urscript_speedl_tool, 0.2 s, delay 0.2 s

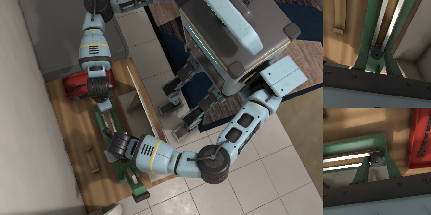R -104 1161 379, 1 100 0, -44 1 90, 36. L -17 1160 170, 1 100 -2, 90 -1 44, 36. Base. Camera 1264, 12 94 31, 99 -12 0

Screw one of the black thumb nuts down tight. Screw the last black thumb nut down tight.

speedl(in_tool([0.000, -0.002, 0.001, -0.01, -0.02, -0.02]), a=5) # right
rq_move(171) # right
speedl(in_tool([0.000, 0.001, 0.002, 0.00, 0.00, -0.01]), a=5) # left
rq_move(171) # left
set_base([0.000, 0.000, 0.00])
